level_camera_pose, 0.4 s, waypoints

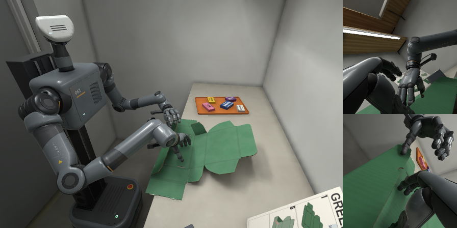R 37 614 633, 36 93 -1, 18 -6 98, 80, tips 13 -2 123, 28 94 125, 6 94 125, -17 95 121. L -12 542 746, 23 50 -84, -14 87 48, 77, tips 17 -2 125, 28 -95 125, 6 -95 125, -17 -95 121. Base. Camera 1483, -1 53 85, 100 3 0
R509653408536593499518494598080t500500500i500500500m500500500r500500500 L497636436523550416486587548077t500500500i500500500m500500500r500500500 B500500500

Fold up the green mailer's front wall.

R509658408534594499517495598078t503502501m500499500 L487634439523550416487587548077t495501499m500499500
